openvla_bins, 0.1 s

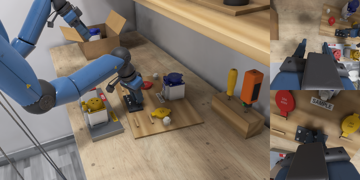R 13 34 1018, 29 67 68, 68 35 -64, 17. L -215 -251 1088, 57 61 55, 25 51 -83, 58. Base. Camera 614, -7 -84 -54

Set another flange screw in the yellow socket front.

128 128 128 128 128 128 19 128 128 128 128 128 128 158 128 128 128
